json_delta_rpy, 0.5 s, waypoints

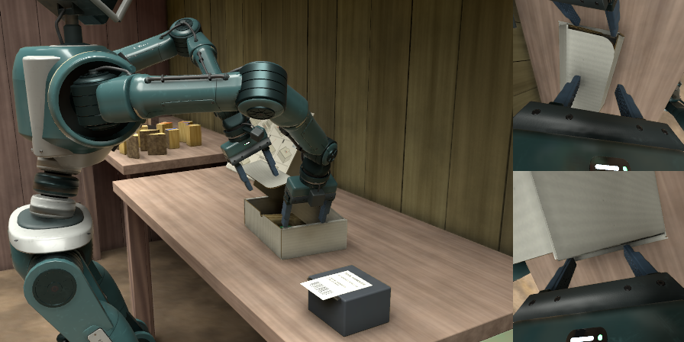R 512 -165 101, 2 40 -92, 100 -7 0, 88. L 442 -67 187, 41 -2 -91, -91 5 -41, 64. Base. Camera -62 -1282 543, 36 90 -25, 93 -38 -1

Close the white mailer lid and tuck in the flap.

{"right": {"position": {"x": -0.6, "y": 0.7, "z": -15.9}, "rotation": {"roll": -2.2, "pitch": 0.2, "yaw": 0.0}}, "left": {"position": {"x": -0.2, "y": -0.3, "z": 0.0}, "rotation": {"roll": -0.1, "pitch": 0.0, "yaw": 0.0}}, "base": {"forward": 0.2, "left": -0.3, "turn_left": 0.0}}
